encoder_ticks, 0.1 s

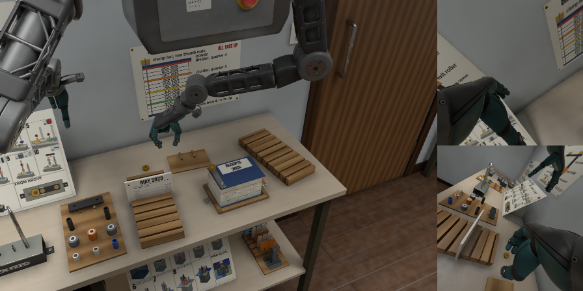R joints 0 24 -68 101 11 -41 -4, 209 62 152, 2 0 -100, 33 94 1, 34, tips 15 22 124, 24 71 125, 7 72 125, -10 41 66. L joints -54 35 13 135 18 -45 22, 284 347 295, 0 0 -100, -100 0 0, 96, tips 15 12 123, 21 -106 124, 4 -106 125, -13 -107 122. Torso joints 680. Base. Camera -777 295 915, 73 -31 -61, -39 -92 0
2050,2318,1277,3193,2172,1577,1999,34,15,22,124,24,71,125,7,72,125,-10,41,66,1436,2441,2199,3578,2253,1533,2296,96,15,12,123,21,-106,124,4,-106,125,-13,-107,122,680,0,0,2048

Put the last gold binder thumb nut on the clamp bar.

2059,2222,1315,3109,2122,1566,2044,34,15,22,124,24,71,125,7,72,125,-10,41,66,1435,2441,2198,3578,2254,1533,2296,96,15,12,123,21,-106,124,4,-106,125,-13,-107,122,680,0,0,2048
